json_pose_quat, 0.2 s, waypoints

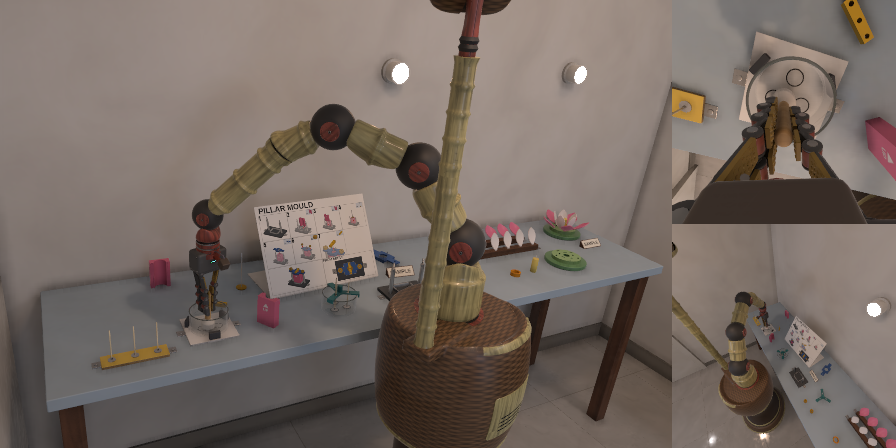R 564 397 86, 1 0 -100, 1 -100 0, 13. Base. Camera -644 1179 938, 64 -67 -38, -70 -71 7
{"arm": {"position": [0.564, 0.397, 0.086], "rotation": [0.002, -1.000, -0.005, -0.004], "gripper": 0.013}, "base": [0.000, 0.000, 0.000]}

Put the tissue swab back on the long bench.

{"arm": {"position": [0.568, 0.385, 0.081], "rotation": [-0.002, -1.000, -0.005, -0.001], "gripper": 0.000}}
